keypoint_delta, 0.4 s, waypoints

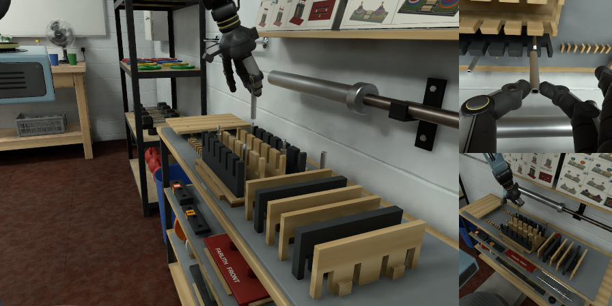R 70 141 977, 38 90 20, -37 -5 93, 10, tips 0 -19 176, 30 94 177, 0 14 178, -30 92 177. Camera 389, 0 33 94, 100 -1 0

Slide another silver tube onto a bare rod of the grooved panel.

R496504503496499508504500490t500510497i500500499m500486495r500502499
